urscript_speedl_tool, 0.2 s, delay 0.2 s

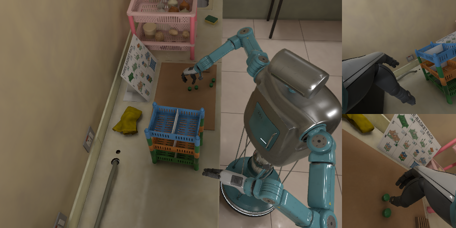R 38 1322 1193, 0 100 0, -90 0 44, 37, tips 15 21 124, 21 73 125, 4 73 125. L 127 1023 416, -34 84 41, 89 43 -14, 96, tips 16 13 123, 21 -104 125, 4 -107 125. Base. Camera 1418, -5 81 58, 100 6 0

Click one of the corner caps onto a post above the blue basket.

speedl(in_tool([-0.001, -0.002, 0.011, 0.00, 0.00, 0.00]), a=5) # right
rq_move(156) # right
set_thumb([0.000, 0.000, 0.000]) # right
set_index([0.000, 0.000, 0.000]) # right
set_middle([0.000, 0.000, 0.000]) # right
speedl(in_tool([0.000, 0.000, 0.000, 0.00, 0.00, 0.00]), a=5) # left
rq_move(0) # left
set_thumb([0.000, 0.000, 0.000]) # left
set_index([0.000, 0.000, 0.000]) # left
set_middle([0.000, 0.000, 0.000]) # left
set_base([0.000, 0.000, 0.00])
